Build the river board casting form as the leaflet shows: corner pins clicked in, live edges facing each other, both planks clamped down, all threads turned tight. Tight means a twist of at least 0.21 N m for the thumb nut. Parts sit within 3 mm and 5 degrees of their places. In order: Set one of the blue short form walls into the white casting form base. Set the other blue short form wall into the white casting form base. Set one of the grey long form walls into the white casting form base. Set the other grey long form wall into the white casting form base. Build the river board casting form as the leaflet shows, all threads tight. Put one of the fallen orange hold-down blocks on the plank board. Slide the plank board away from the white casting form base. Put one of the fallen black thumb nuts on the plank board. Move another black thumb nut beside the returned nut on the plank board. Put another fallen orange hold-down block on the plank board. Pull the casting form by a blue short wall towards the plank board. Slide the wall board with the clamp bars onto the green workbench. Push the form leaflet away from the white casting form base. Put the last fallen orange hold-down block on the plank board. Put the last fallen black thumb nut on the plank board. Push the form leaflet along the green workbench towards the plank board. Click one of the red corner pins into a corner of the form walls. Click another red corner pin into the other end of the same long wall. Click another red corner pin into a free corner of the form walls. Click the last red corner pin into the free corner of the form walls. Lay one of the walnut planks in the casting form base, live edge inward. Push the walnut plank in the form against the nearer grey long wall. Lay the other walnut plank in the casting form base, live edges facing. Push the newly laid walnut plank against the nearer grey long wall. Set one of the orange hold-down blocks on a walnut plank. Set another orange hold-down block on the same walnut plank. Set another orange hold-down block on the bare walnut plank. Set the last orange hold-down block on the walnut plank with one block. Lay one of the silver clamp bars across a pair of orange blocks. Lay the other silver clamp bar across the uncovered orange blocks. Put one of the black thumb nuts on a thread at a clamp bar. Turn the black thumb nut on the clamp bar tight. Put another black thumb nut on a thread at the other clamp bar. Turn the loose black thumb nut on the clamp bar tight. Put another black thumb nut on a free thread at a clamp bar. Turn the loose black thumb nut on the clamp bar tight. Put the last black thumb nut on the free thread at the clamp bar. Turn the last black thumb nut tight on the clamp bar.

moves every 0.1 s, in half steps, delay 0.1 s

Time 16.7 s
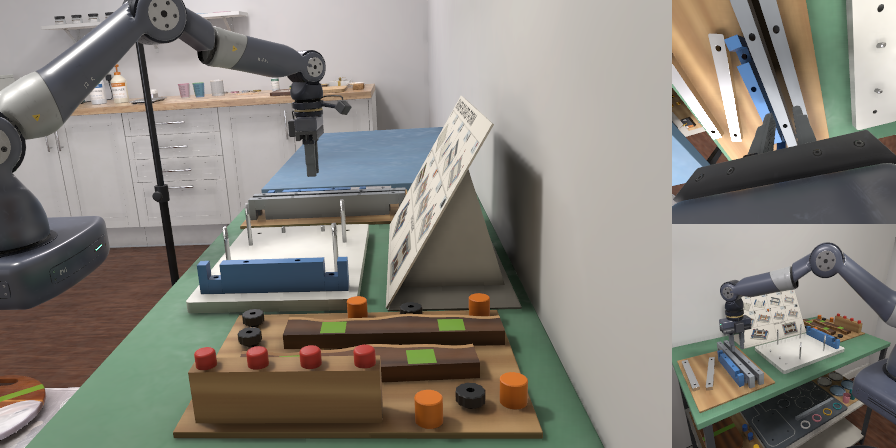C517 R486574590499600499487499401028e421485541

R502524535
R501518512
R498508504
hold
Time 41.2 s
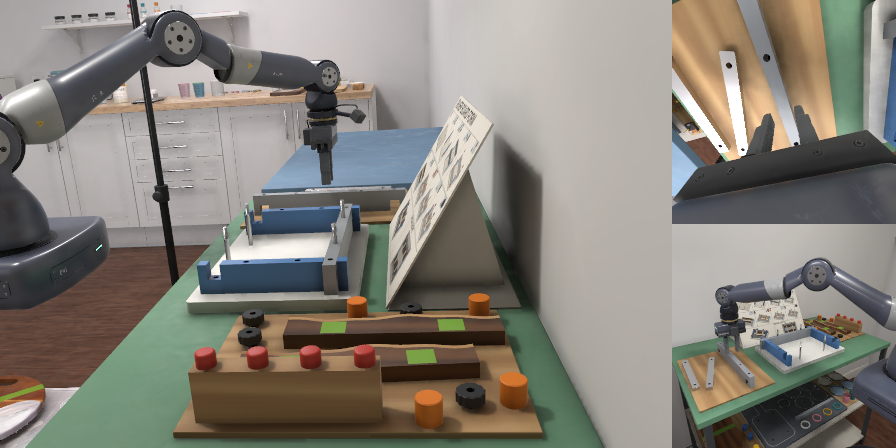C517 R493579589500600500488500401031e426495543

R498526499
R498536499
R499540497
R497536496
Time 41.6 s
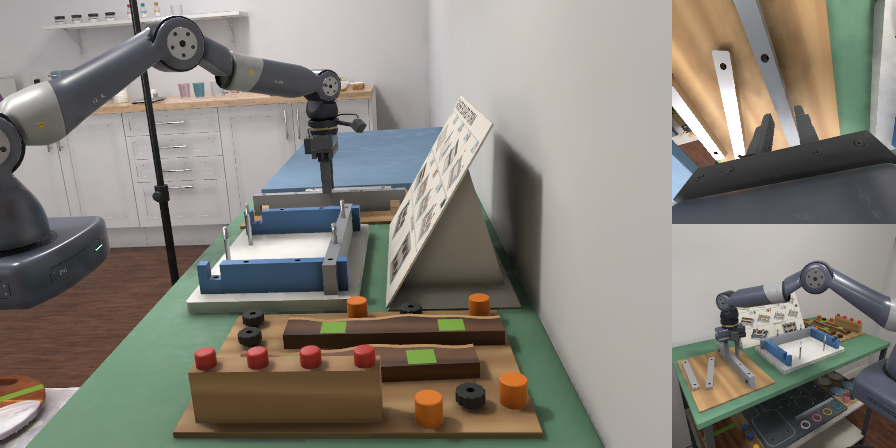C517 R493585589500600500488500401031e427498544

R498526499
R498514499
R498506499
hold
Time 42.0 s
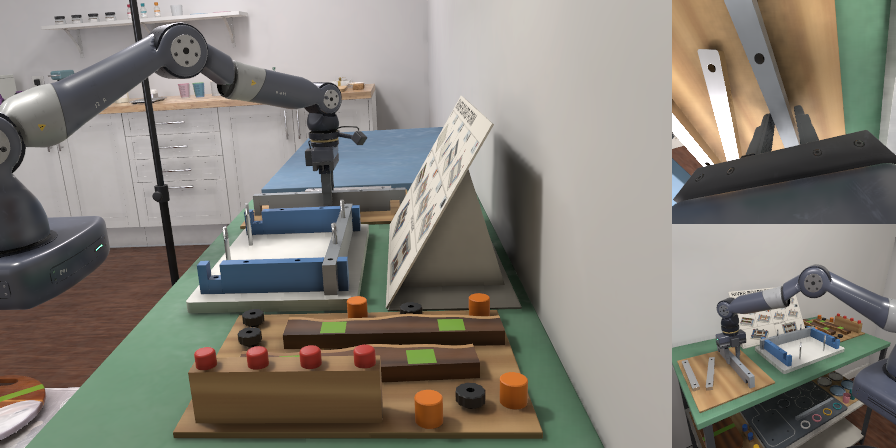C517 R493590589500600500488500401031e428501544

hold
hold
R498496499500500500469
hold
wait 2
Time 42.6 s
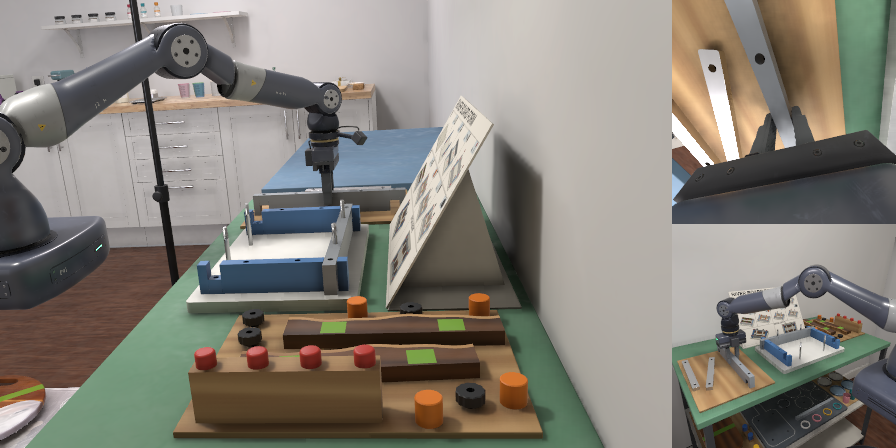C517 R493590589500600500488499401020e428501544

hold
hold
R498492499
R499478497
R496456491500496500500
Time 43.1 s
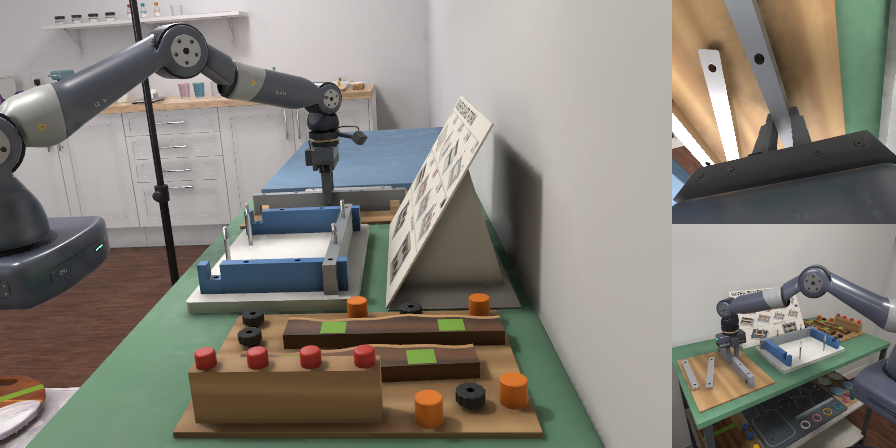C517 R493590589500600499488499401020e428501544

R490434481500490500500
R483426464500482500500
R474428446500472500500
R471446435500466500500
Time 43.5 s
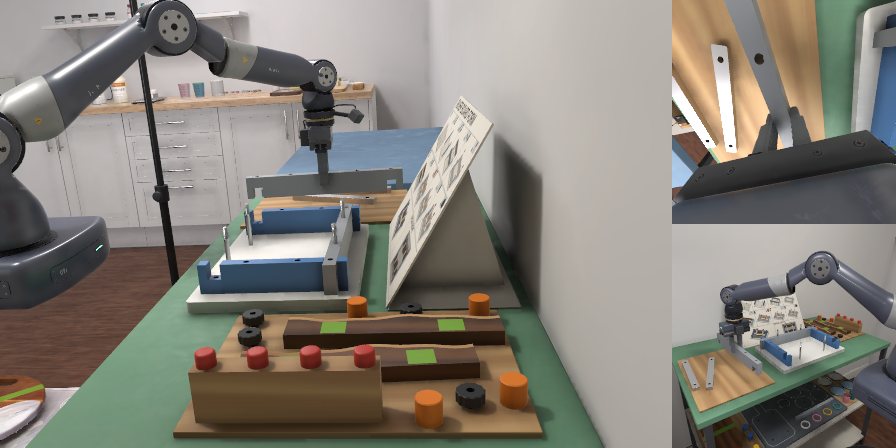C517 R491576583500600500499500400020e425490541

R469460434500466500500
R469470434500466500500
R470476432500464500500
R468480431500462500500
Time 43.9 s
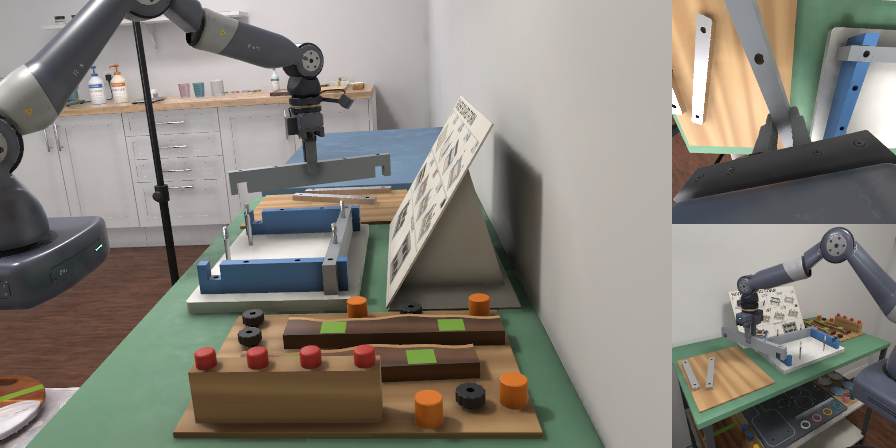C517 R485569571500600500522500402020e419475532

R470482432500464500500
R470482432497466501500
R470482432497466501500
R469484434500464500500
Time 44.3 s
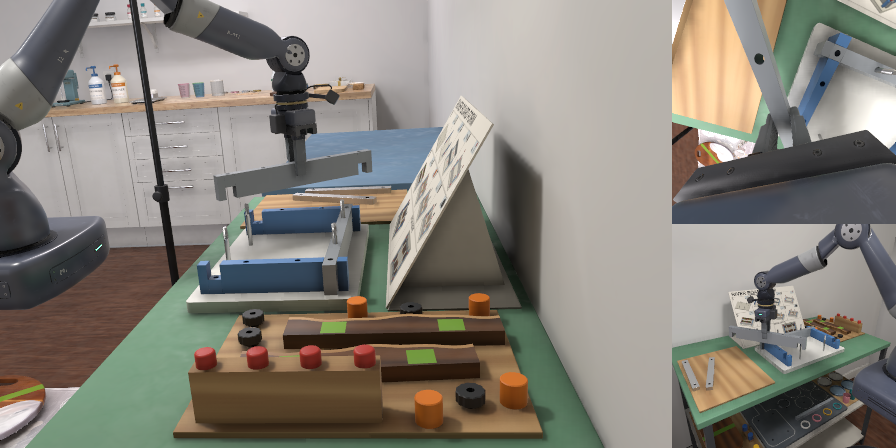C517 R478565554500600499552500414020e413465523

R467484433500464500500
R468482431500464500500
R468482431500464500500
R470484432500464500500
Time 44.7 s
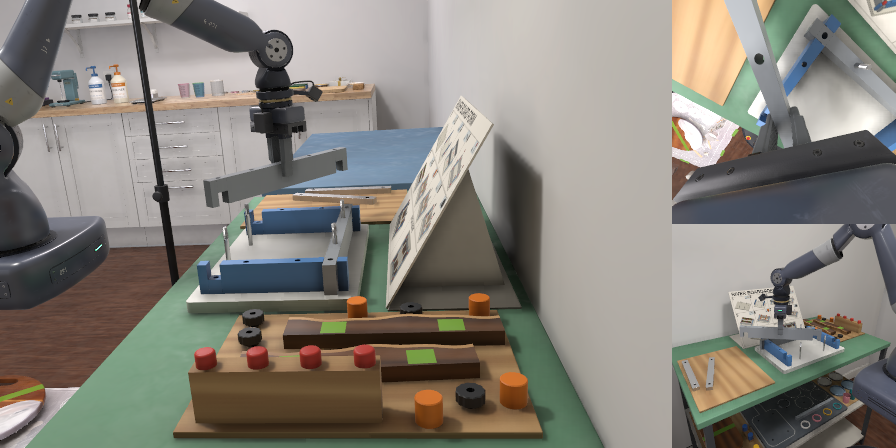C517 R472562540500600500573500432020e406457515

R470484432499464502500
R470484432498464499500
R468484431498464499500
R468486431500464500500
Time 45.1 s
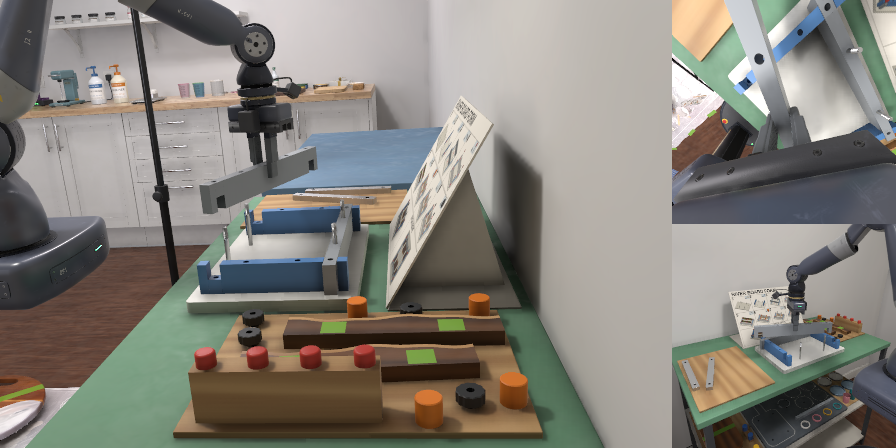C517 R466560527500600500588500452020e400451508

R470490432500464500500
R473500439499466502500
R476514447499470502500
R482524461500480500500
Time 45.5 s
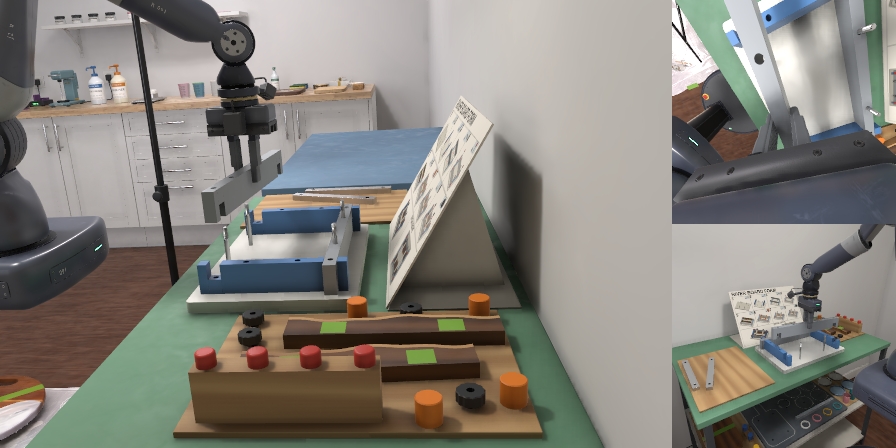C517 R459559511499600500598500481020e394448502

R491524479498490499500
R495518493
R496510498500500500500
R498502499
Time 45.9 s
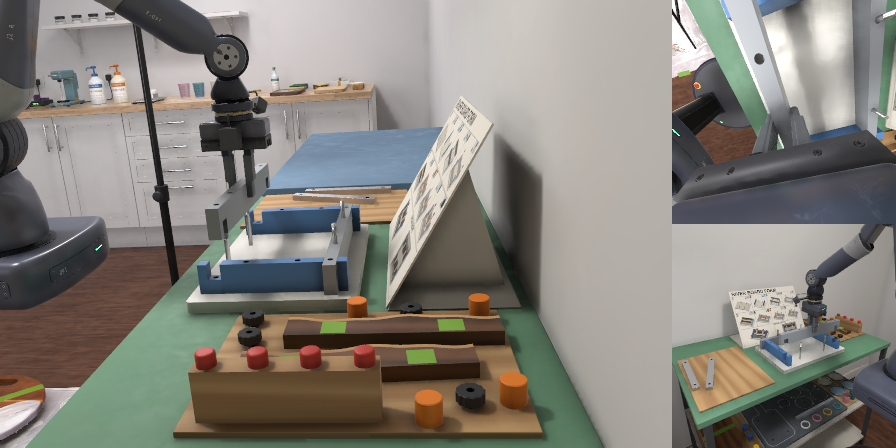C517 R457564507500600499599500488020e395448500

hold
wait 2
R491498500
R484498501
R479498501500498500500
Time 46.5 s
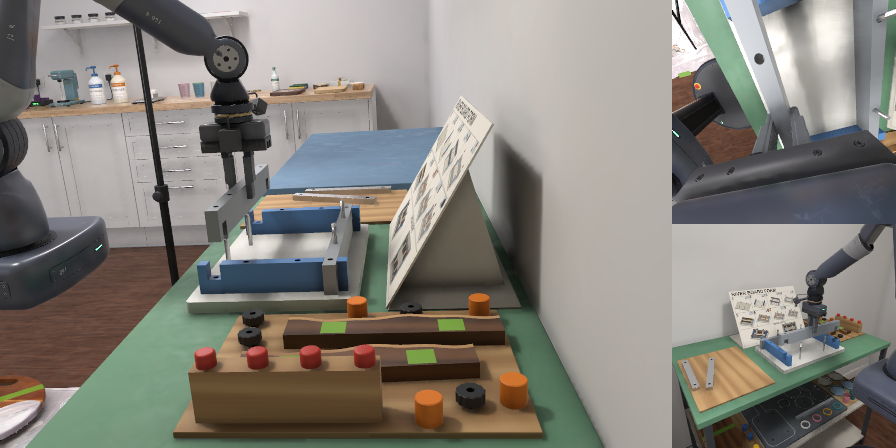C517 R457565507500600500599500488020e395448500

R482498500
R488500501
R496504500
R498508499
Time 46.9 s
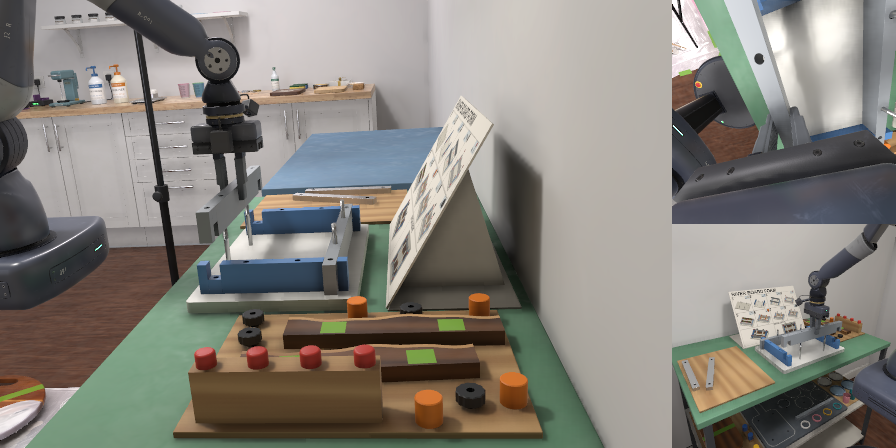C517 R453565508500600499599500488020e393447500

R499510497502500501500
R502514496504500502500
R503518495507500504500
R503520495
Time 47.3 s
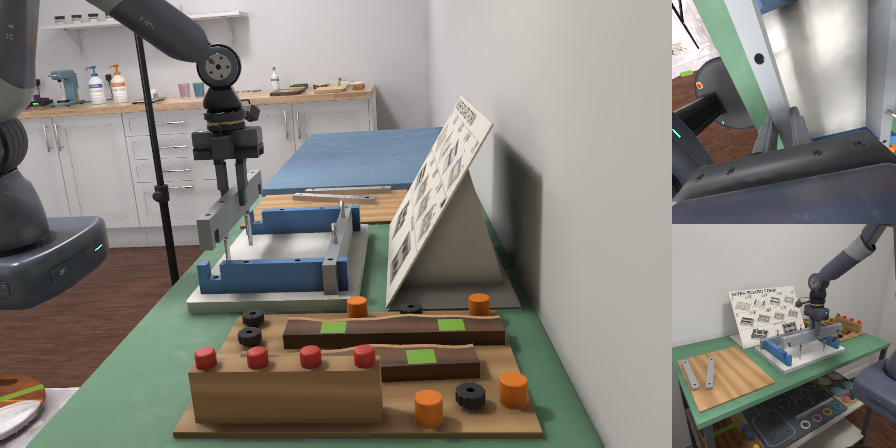C517 R454568508499600501599501488020e395448500

R501520494500500500500
R500518496494500495500
R499512497492500494500
R499512497494500495500
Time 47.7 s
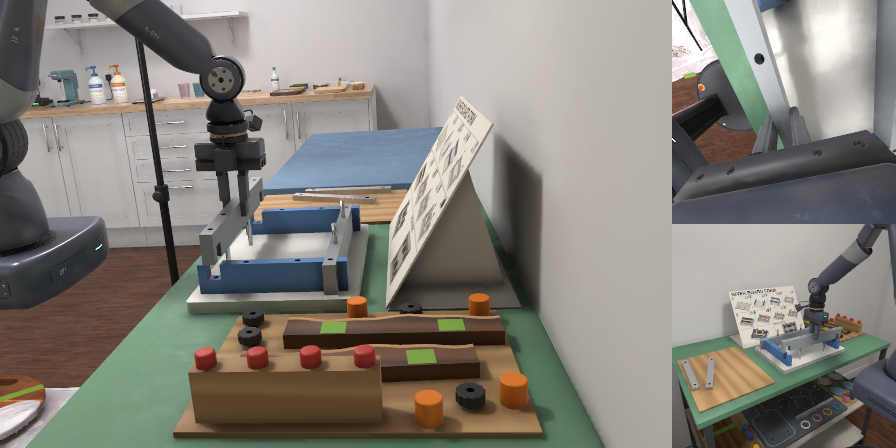C517 R454573508498600502599502488020e399450500

R500512496
R500508496
R500504496
hold
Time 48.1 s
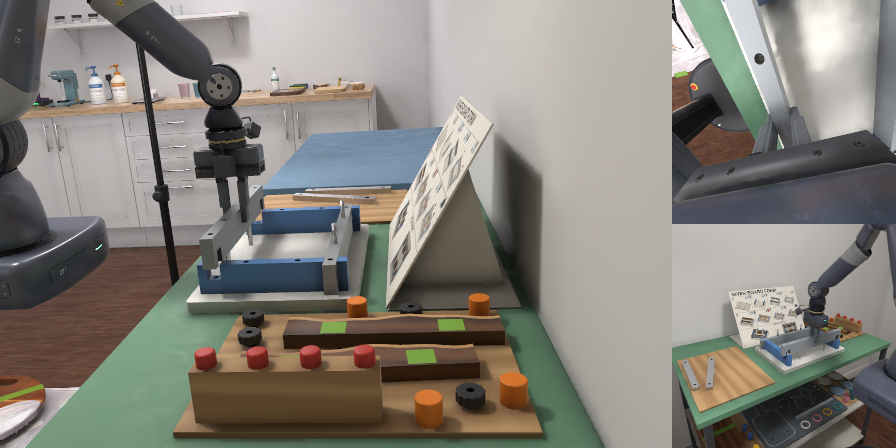C517 R454575508500600500599500488020e400451501

hold
hold
R500514496
R500528496
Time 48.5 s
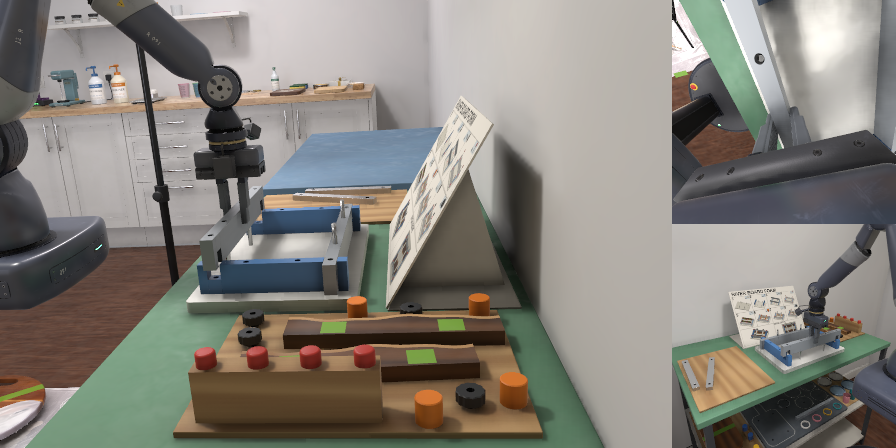C517 R454576508500600500599500488020e400451501

R500526496
R500516496
R500508496
R500504496
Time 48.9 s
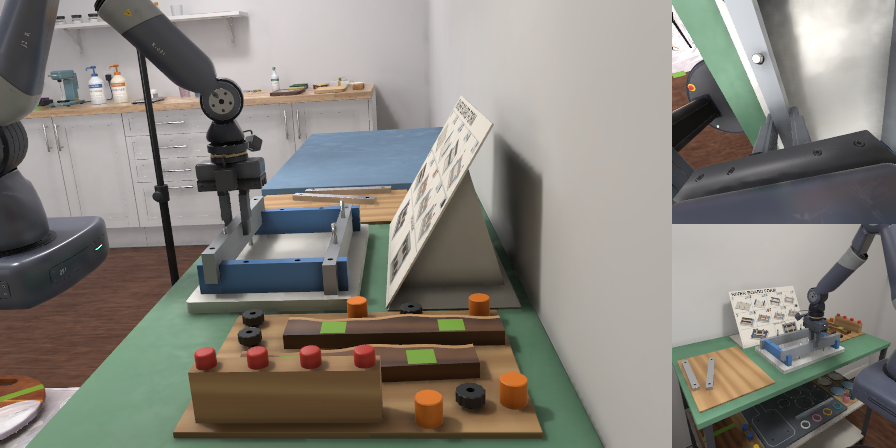C517 R453581508500600500599500488020e404453501

hold
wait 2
R499498497500500500500
R498500499
R499512497
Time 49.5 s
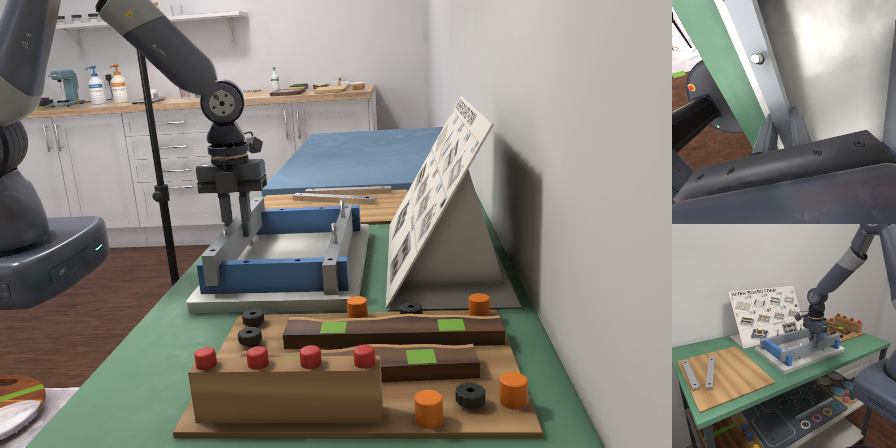C517 R453582508500600500599500488020e405454502

R500524496
R500522496
R500512496
R499504497
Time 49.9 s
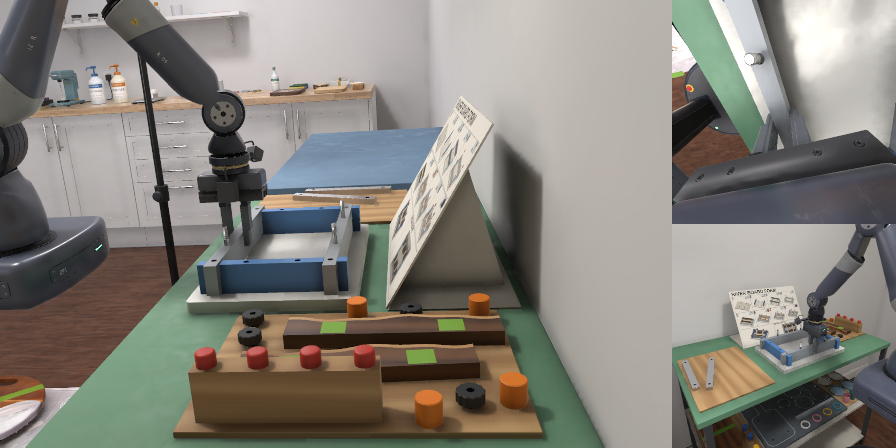C517 R453586508500600500599500488020e408456502

R499500497
R499500497
R499500497500500500500
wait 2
R499502497500500500513
hold
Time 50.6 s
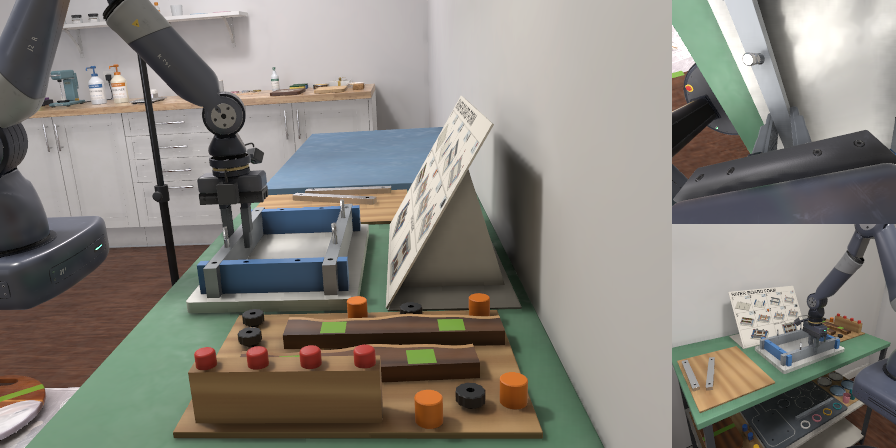C517 R453587508500600500599500489020e409456502

hold
R499498497
R498490499
R498478499
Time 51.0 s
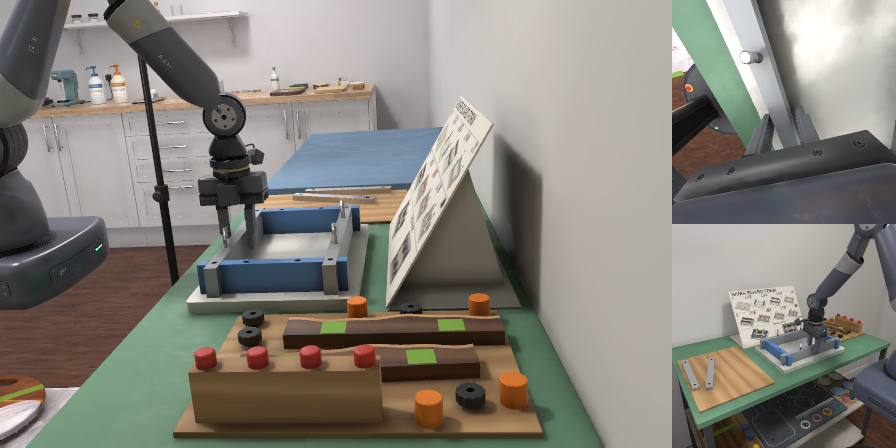C517 R454587507500600500599500489033e409456502

R499462497
R498446495500502500500
R500440482500506500500
R502446462500514500500
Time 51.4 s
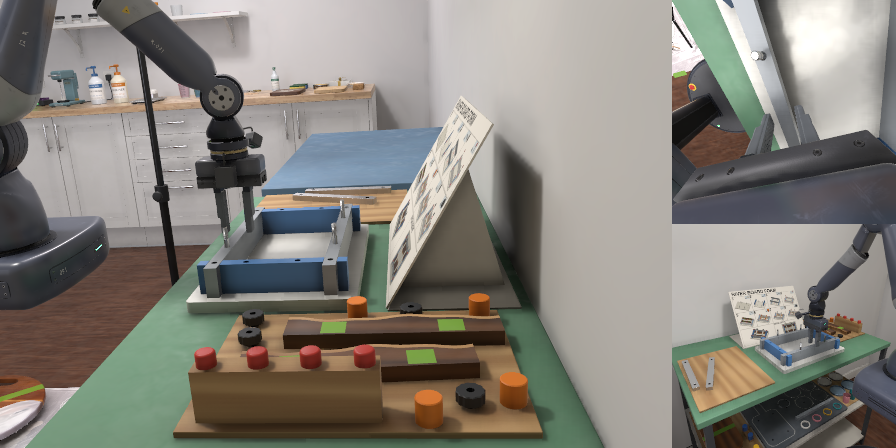C517 R454579507500600500599500488033e403453501

R503462438500524500500
R504474419500532500500
R505486408500534500500
R505492408500536500500
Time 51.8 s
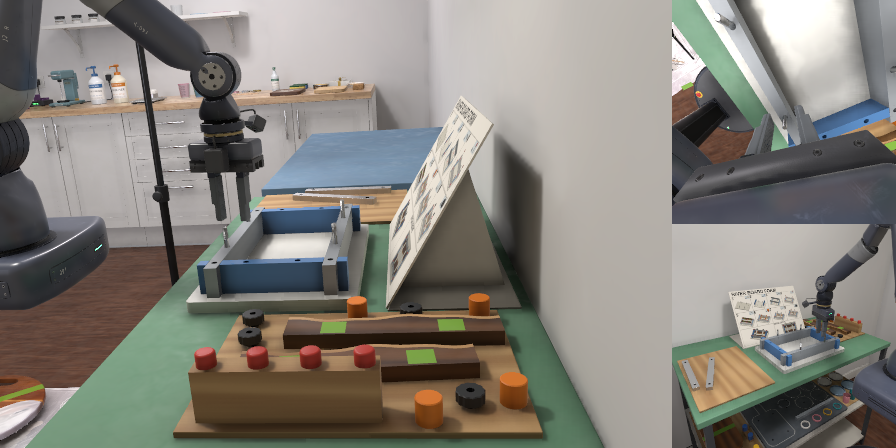C517 R455570492500600500595500469033e397449495

R504494405500538500500
R506494406500536500500
R506496406497536501500
R504496405497536501500
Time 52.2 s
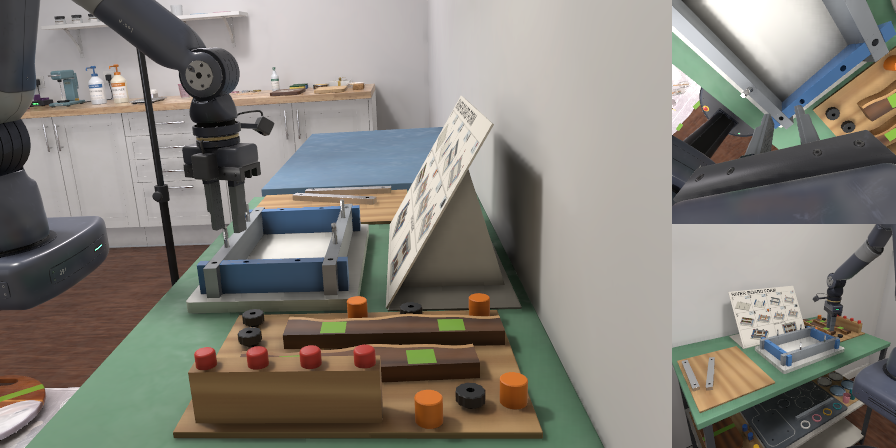C517 R456569472500600501583501444033e398450487

R505494408500536500500
R505494408500536500500
R504496405498536499500
R504496405498536499500
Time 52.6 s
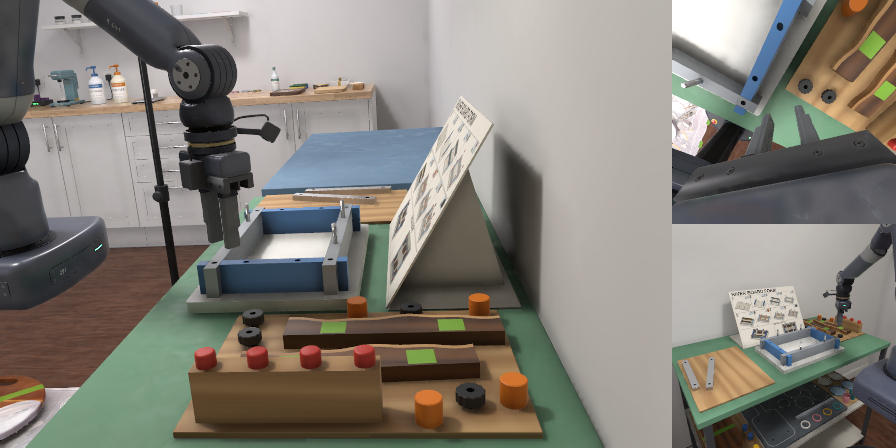C517 R458568451499600500564501423033e400452478

R505494408500536500500
R504494410500536500500
R505494408498536499500
R506494406498536499500
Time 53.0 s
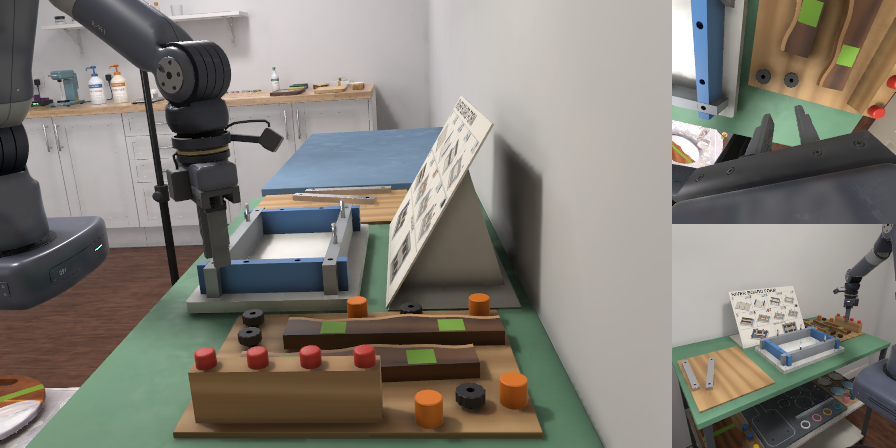C517 R459567431500600501541501409033e402456468

R505494408500536500500
R503494407500536500500
R505496408497536501500
R505496408497536501500
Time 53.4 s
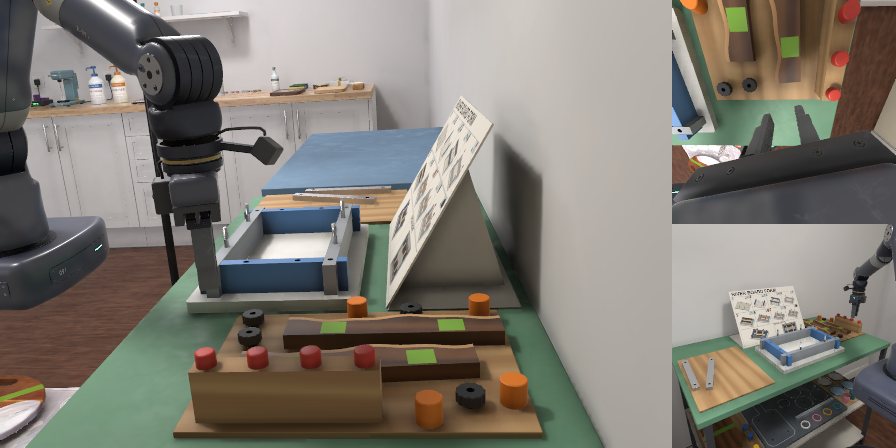C517 R460566410500600501514501401033e404462458

R505504417500532500500
R504514432500528500500
R503520452498520499500
R500522473498510499500
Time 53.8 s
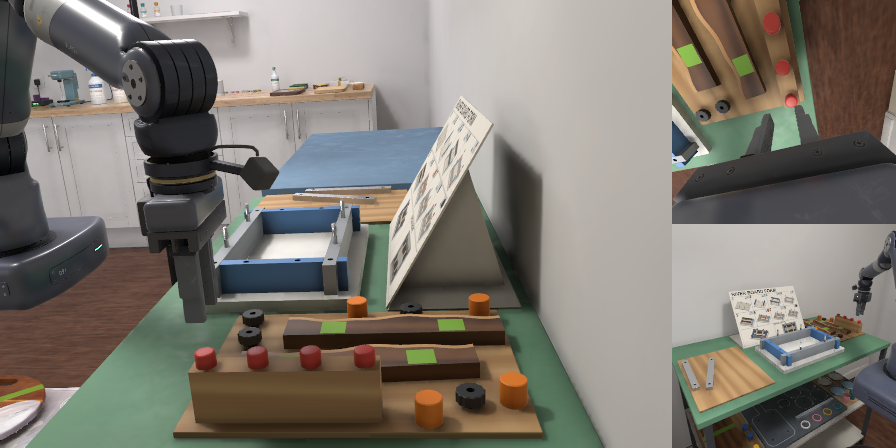C517 R461567395499600501493501400033e407471448

R498518490
R498510499
hold
hold
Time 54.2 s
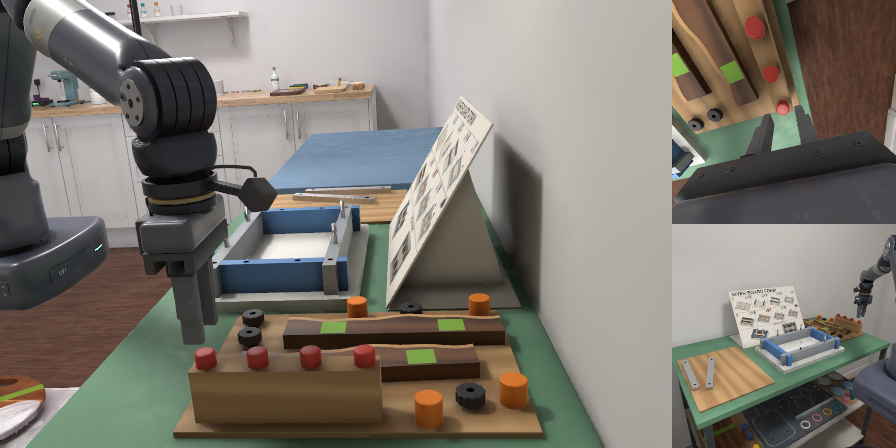C517 R461572391499600500488500401033e408475445

hold
hold
hold
R500498504
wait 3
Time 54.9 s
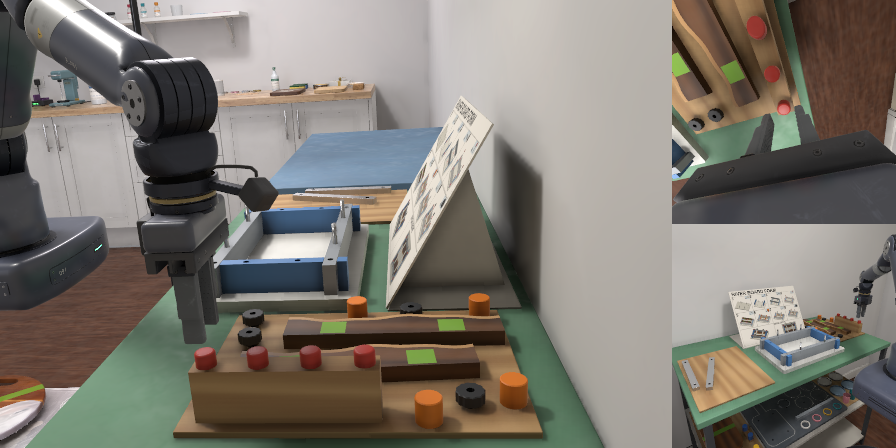C517 R462571391499600500488500401033e408475445

R497510501
R499520502500502500500
R499532502
R499536502
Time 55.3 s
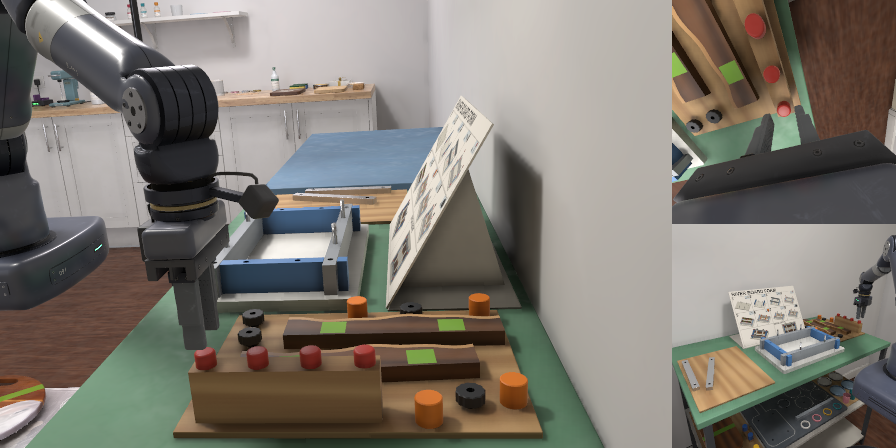C517 R462574392499600500488500401033e409475445

R497530501
R497522501
R499510502
R499504502
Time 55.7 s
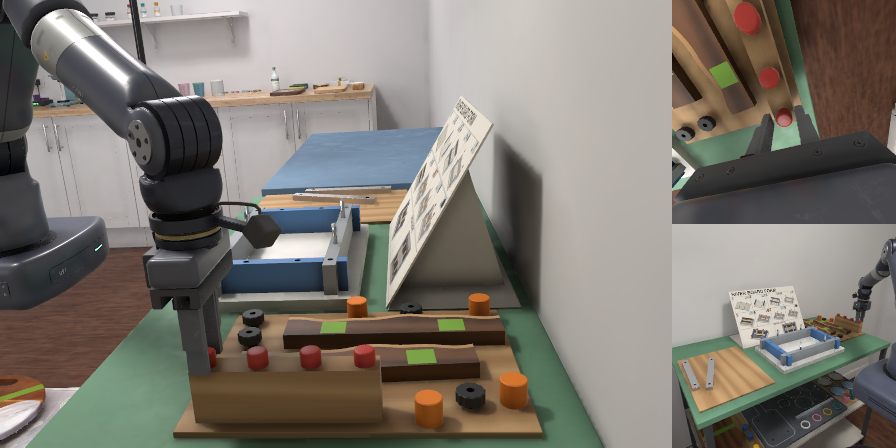C517 R461581392499600500487500401033e410478443

hold
hold
hold
R497498501500500500467
hold
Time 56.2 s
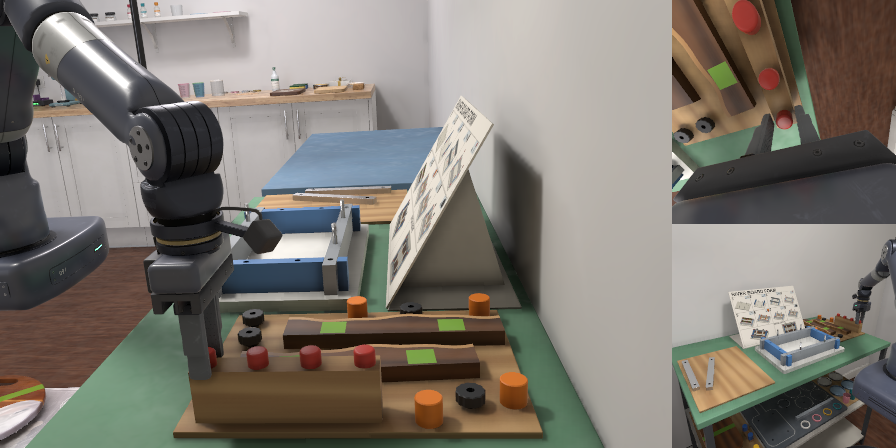C517 R462581392499600500488500401033e410479443

hold
hold
R499490502
R499476502
R500448500
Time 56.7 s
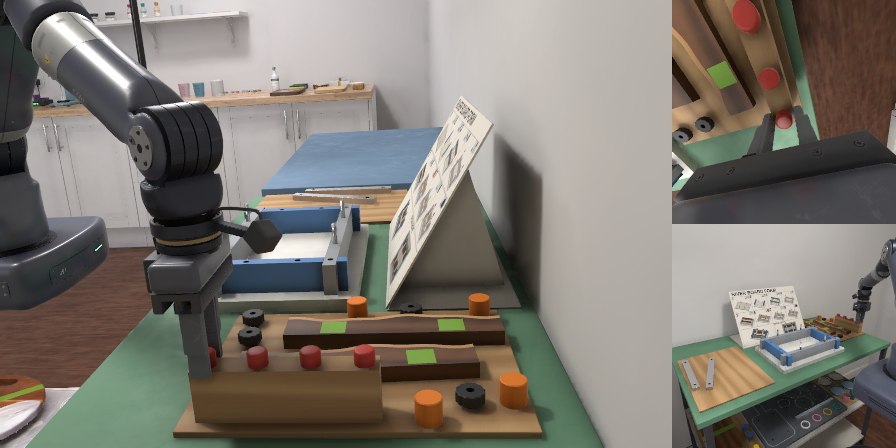C517 R461581392499600500488500401030e410479443

R498416499
R499406502499500497500
R501412507
R506432528
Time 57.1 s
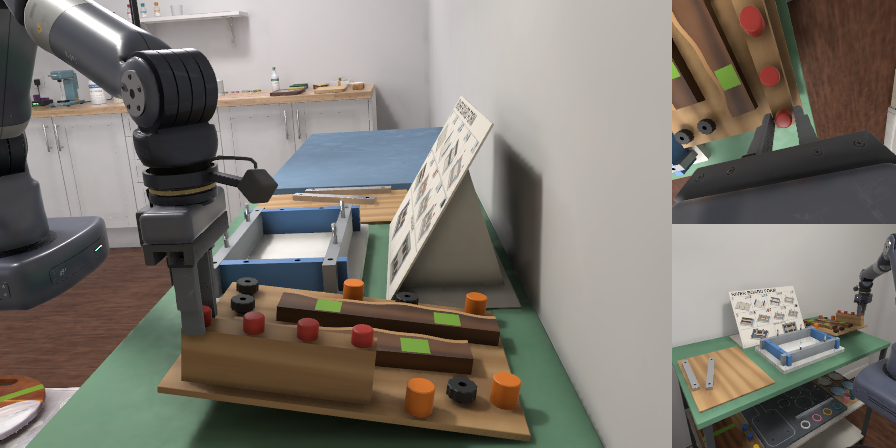C517 R461567392499600500487500401030e407473446

R515448558
R521470585
R527484604
R529494614
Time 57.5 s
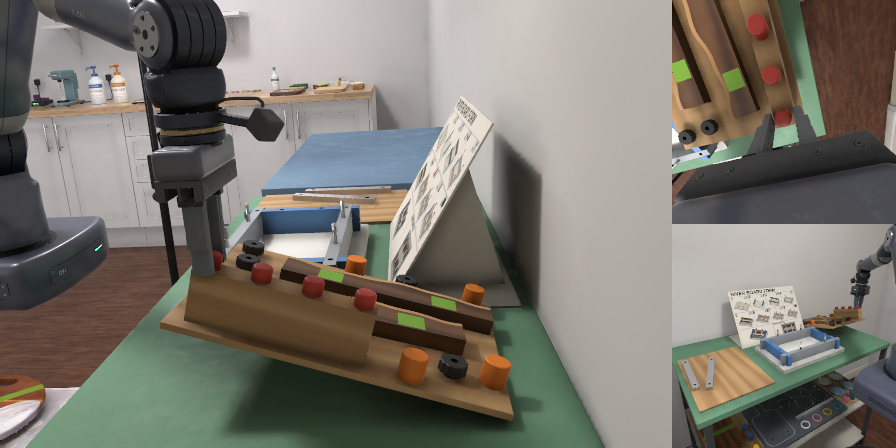C517 R464557402499600498486498401030e405465454

R533506623
R538508635
R539516642
R537516637
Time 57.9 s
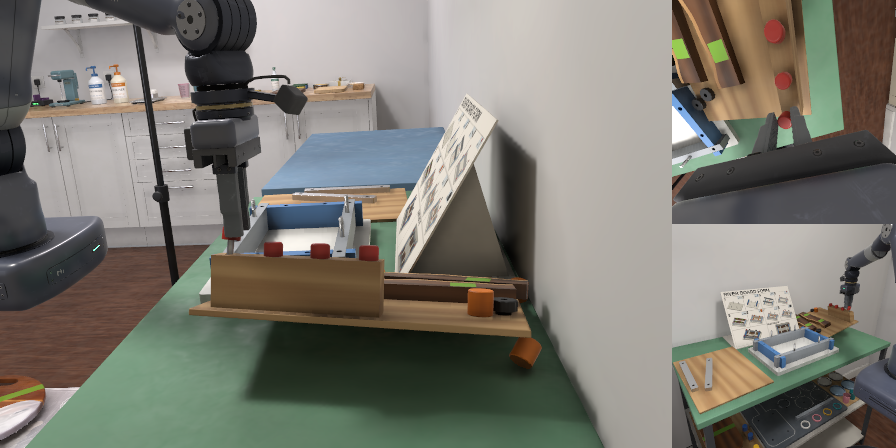C517 R470554422499600495488495401021e405459466

R534514633
R533512632
R534514633
R536514634
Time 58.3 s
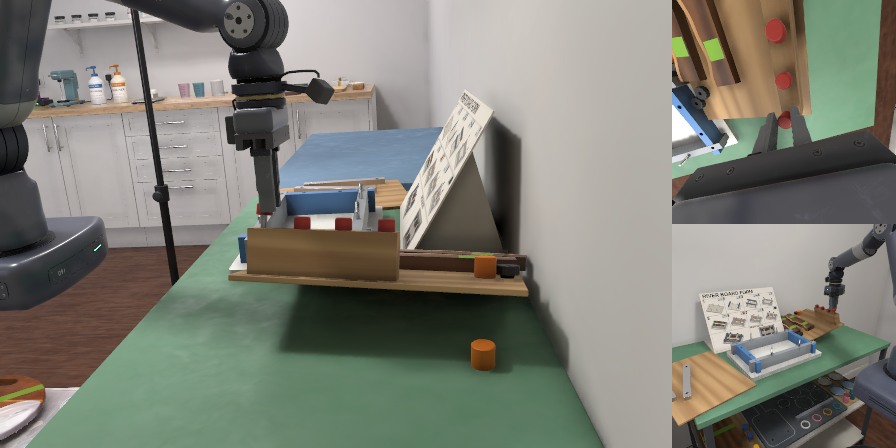C517 R476554444499600495488495401021e407457477

R536514634
R536514634
R543516638
R551520639
